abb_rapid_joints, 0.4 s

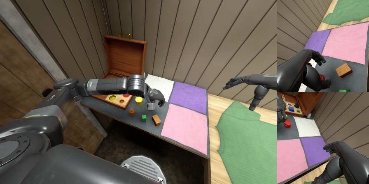R joints 68 69 -48 110 88 -75 2, 451 -300 1101, 0 0 -100, 82 57 0, 96, tips 15 -12 123, 21 106 124, 4 106 125, -13 107 122, -28 104 102. L joints 64 38 -74 121 53 -67 31, 395 30 953, 0 0 -100, -65 76 0, 50, tips 15 -14 124, 24 -79 125, 6 -80 125, -10 -40 66, -21 -40 59. Torso joints 341. Base. Head 18 48. Camera 72 23 1430, 63 21 -75, 31 -95 -1
T_ROB_R: MoveAbsJ [67.9,69.5,-47.8,109.9,87.8,-75.1,2.4], vmax, fine, tool0;
T_ROB_R: g_MoveTo 96.0;
T_ROB_R: Set_thumb [15.0,-12.1,123.0];
T_ROB_R: Set_index [21.1,105.7,124.2];
T_ROB_R: Set_middle [4.0,106.3,125.3];
T_ROB_R: Set_ring [-12.5,106.7,121.6];
T_ROB_R: Set_little [-28.1,104.4,102.2];
T_ROB_L: MoveAbsJ [64.0,38.2,-74.0,120.8,53.0,-66.7,31.2], vmax, fine, tool0;
T_ROB_L: g_MoveTo 50.4;
T_ROB_L: Set_thumb [14.9,-14.0,124.3];
T_ROB_L: Set_index [23.9,-79.0,125.3];
T_ROB_L: Set_middle [5.8,-79.9,125.5];
T_ROB_L: Set_ring [-9.6,-40.1,65.7];
T_ROB_L: Set_little [-20.9,-39.5,59.4];
Set_torso [340.6];
Set_base [0.0,0.0,0.0];
Set_head [18.1,48.1];

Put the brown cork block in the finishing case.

T_ROB_R: MoveAbsJ [68.0,69.4,-47.7,109.9,87.8,-75.2,2.5], vmax, fine, tool0;
T_ROB_R: Set_thumb [14.9,-12.0,123.1];
T_ROB_R: Set_index [21.1,105.6,124.3];
T_ROB_R: Set_ring [-12.6,106.7,121.6];
T_ROB_L: MoveAbsJ [60.3,33.7,-78.6,121.4,44.0,-66.6,36.8], vmax, fine, tool0;
T_ROB_L: g_MoveTo 50.1;
T_ROB_L: Set_thumb [14.5,-13.9,124.3];
T_ROB_L: Set_index [23.8,-78.9,125.2];
T_ROB_L: Set_middle [5.8,-80.0,125.5];
T_ROB_L: Set_ring [-9.6,-40.2,65.1];
T_ROB_L: Set_little [-21.4,-39.5,58.8];
Set_base [0.0,-0.1,0.0];
